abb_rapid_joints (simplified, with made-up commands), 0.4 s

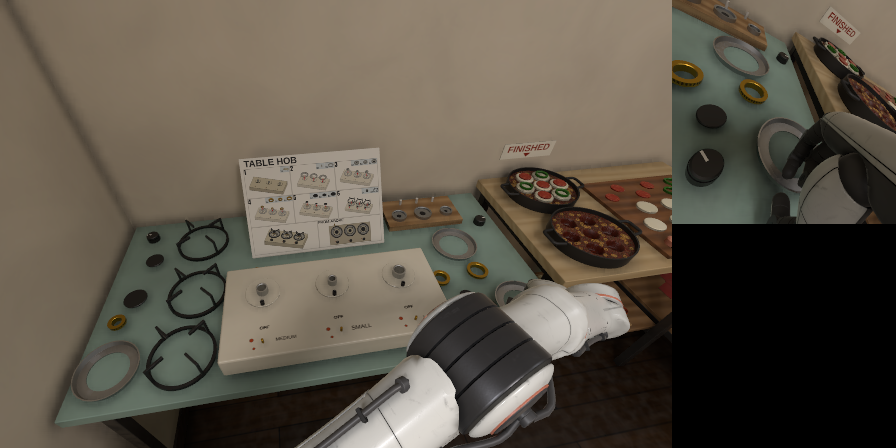R joints 72 57 67 33 38 -79, 395 -707 10, 0 -1 -100, 83 -56 0, 9, tips 25 45 154, 25 89 156, 9 62 106, -14 57 94, -31 56 85. Torso joints 516. Base. Camera 45 -148 762, 73 -15 -67, -20 -98 0
MoveAbsJ [71.7,56.9,66.7,32.5,37.9,-79.0], v10, fine, tool0;
g_MoveTo 9.3;
Set_thumb [24.6,44.7,154.4];
Set_index [25.4,88.7,156.2];
Set_middle [8.8,61.8,105.7];
Set_ring [-14.0,56.9,94.0];
Set_little [-30.6,55.7,85.0];
Set_torso [516.2];
Set_base [0.0,0.0,0.0];

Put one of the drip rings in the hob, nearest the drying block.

MoveAbsJ [71.7,57.0,66.7,32.6,37.8,-79.1], v10, fine, tool0;
g_MoveTo 0.6;
Set_thumb [24.6,50.7,154.4];
Set_index [25.4,81.9,156.4];
Set_middle [8.8,61.6,105.8];
Set_ring [-14.1,57.0,93.4];
Set_little [-30.3,55.8,85.0];
